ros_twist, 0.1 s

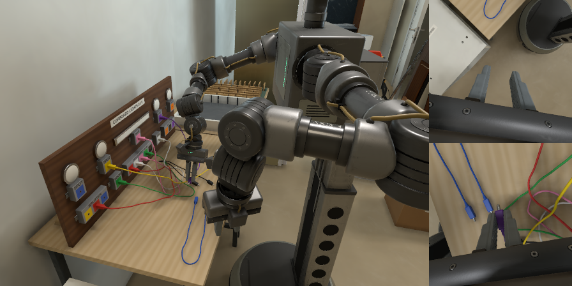R 450 66 911, 8 33 -94, 97 -25 0, 12. L 299 503 1101, 8 -24 -97, -94 -34 0, 32. Base. Camera 297 962 1572, 6 -87 -49, -100 -6 0

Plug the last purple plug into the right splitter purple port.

right_twist: {linear: {x: -0.025, y: -0.070, z: 0.039}, angular: {x: 0.00, y: 0.00, z: -0.09}}
right_gripper: {position: 0.000}
left_twist: {linear: {x: 0.000, y: 0.000, z: 0.000}, angular: {x: 0.00, y: 0.00, z: 0.00}}
left_gripper: {position: 0.032}
cmd_vel: {linear: {x: 0.000, y: 0.000}, angular: {z: 0.00}}
